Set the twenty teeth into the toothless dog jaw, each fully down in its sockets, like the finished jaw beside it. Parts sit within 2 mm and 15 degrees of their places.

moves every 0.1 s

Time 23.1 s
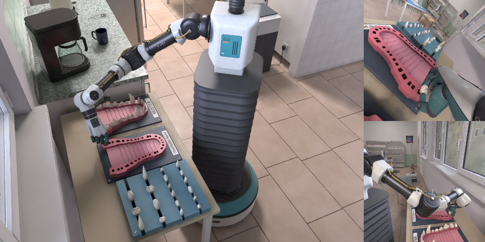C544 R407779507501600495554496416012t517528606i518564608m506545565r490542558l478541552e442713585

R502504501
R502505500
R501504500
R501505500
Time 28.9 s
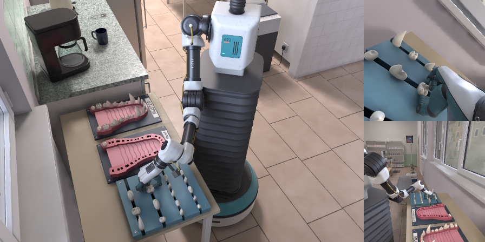C544 R464787446497600498407497463018t517523606i517568607m506544572r490540564l479539558e513737533

Rt500504499i500496499m500500497r500500497l501500497
R501495501m500500497r500500497l500500497
R501491501m500500497
R500478501i501495499m500500497r500500497l500501498
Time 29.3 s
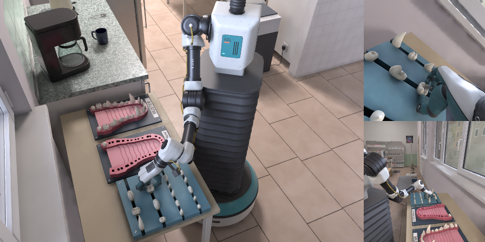C544 R464785446497600498407497463017t517524606i517568608m506544568r490540561l479539555e513737533

R498466503501497501500m500500497l500501498
R488458512500488501500
R476460524500478500500t500502499i500496498m500501498r500501499l500501499
R459470534500470500500
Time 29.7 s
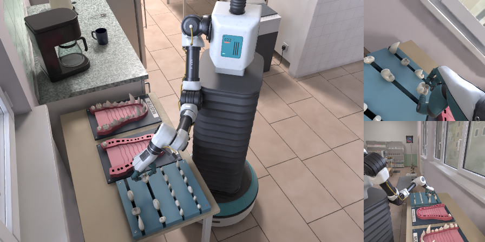C544 R458771452497600498416496446017t517524607i517568608m506544565r490540559l478541553e510740537

R448481537500466500500
R442491539500465501500r500501499
R444495538500466500500
R451498541500467500500
